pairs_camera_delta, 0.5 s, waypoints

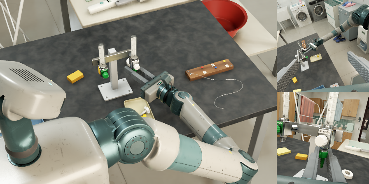R -31 -91 1739, -70 -51 50, 71 -51 48, 18. L -468 -138 1176, 85 23 48, 13 78 -61, 128. Camera 1329, -1 -69 -72

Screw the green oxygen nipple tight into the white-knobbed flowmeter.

R: position x=-2 y=+2 z=-2 rotation rx=-0.1 ry=-7.2 rz=-7.4 grip=-3 | L: position x=+1 y=+0 z=+0 rotation rx=+0.1 ry=+0.0 rz=+0.0
